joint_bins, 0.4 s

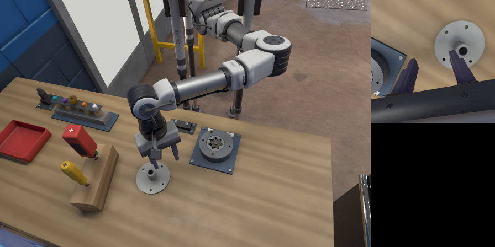R joints -39 99 85 99 90 94 -91, 778 -81 78, 15 9 -98, 52 -85 0, 54. Torso joints 589. Base. Camera 1073 79 681, -57 -16 -80, -14 99 -10

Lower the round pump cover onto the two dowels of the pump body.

155 120 129 82 111 132 105 125 128 128 128 128
